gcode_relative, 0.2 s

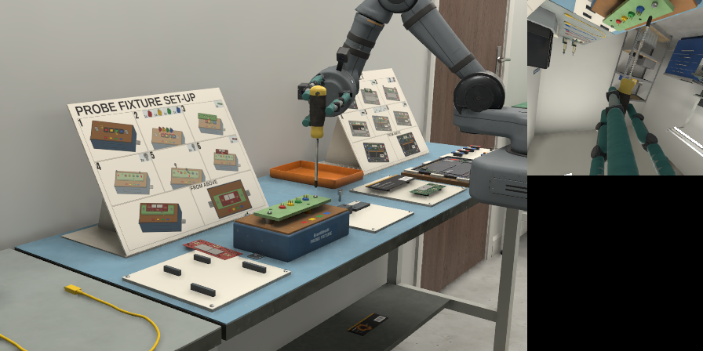R 403 350 251, -36 93 -10, -44 -26 -86, 44. Base. Camera -336 1474 429, 59 -77 -23, -79 -61 1

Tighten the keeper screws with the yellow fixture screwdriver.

G91 G1 X-0.1 Y0.5 Z-7.7 A0.6 B0.4 C2.0 S35.2
